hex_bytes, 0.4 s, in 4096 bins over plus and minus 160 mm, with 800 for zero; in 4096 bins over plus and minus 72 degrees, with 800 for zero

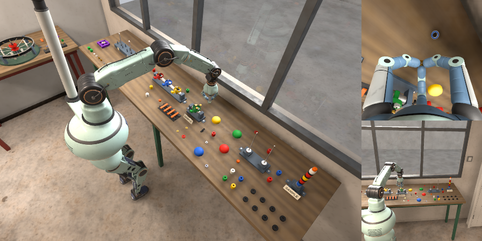R 195 991 1011, 1 100 1, 81 0 -59, 7, tips 0 -12 132, 10 6 132, -10 5 132. Base. Camera 1021, 0 76 64, 100 0 0

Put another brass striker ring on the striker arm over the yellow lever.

7B570A6FE802800791FFF800800800800800800800800800800800800
